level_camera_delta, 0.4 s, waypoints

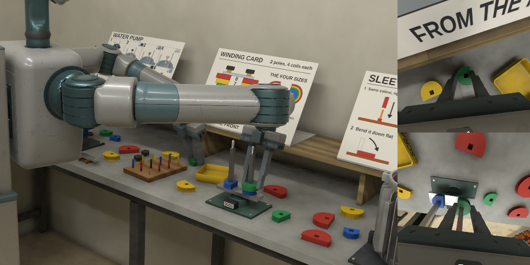R 191 621 1548, -18 96 -23, 78 0 -62, 40. L 19 689 1929, 21 96 20, 68 1 -74, 40. Base. Camera 707, 1 29 96, 100 -5 0

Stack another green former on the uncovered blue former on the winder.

R500500500500500500513 L500501500500500500490 B500500500
